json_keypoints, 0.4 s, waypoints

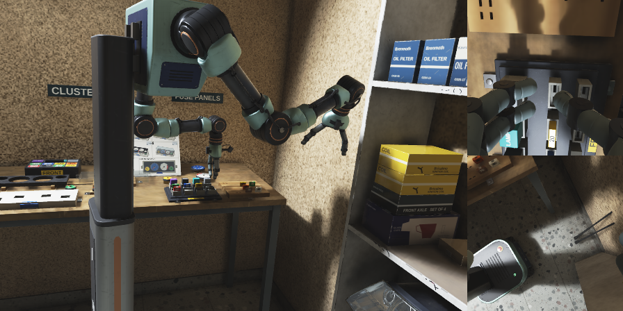R 608 -131 317, 9 42 -90, 85 -50 -15, 126, tips 0 -75 146, 12 74 147, -12 74 147. L 386 306 92, 5 6 -100, -19 -98 -7, 15, tips 0 16 145, 12 -15 146, -12 -16 146. Base. Camera -285 -1057 561, 48 85 -24, 88 -47 7
{"right": {"points": [596.9, -182.1, 424.7, 545.6, -94.8, 327.4, 670.3, -167.7, 305.8], "thumb": [0.0, -74.9, 145.6], "index": [11.5, 73.6, 146.7], "middle": [-11.5, 73.6, 146.7]}, "left": {"points": [380.6, 298.6, 211.4, 382.7, 288.8, 90.6, 389.3, 322.9, 92.9], "thumb": [0.0, 16.2, 144.8], "index": [11.5, -15.5, 146.4], "middle": [-11.5, -16.0, 146.4]}, "base": [0.0, 0.0, 0.000]}

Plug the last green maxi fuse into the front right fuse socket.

{"right": {"points": [597.0, -182.2, 424.6, 545.7, -94.7, 327.3, 670.5, -167.6, 305.8]}, "left": {"points": [520.9, 297.4, 210.0, 530.0, 279.6, 90.2, 536.8, 316.5, 91.1], "thumb": [0.0, 18.2, 145.8], "index": [11.5, -16.1, 146.7], "middle": [-11.5, -16.5, 146.4]}, "base": [0.1, 0.0, 0.000]}
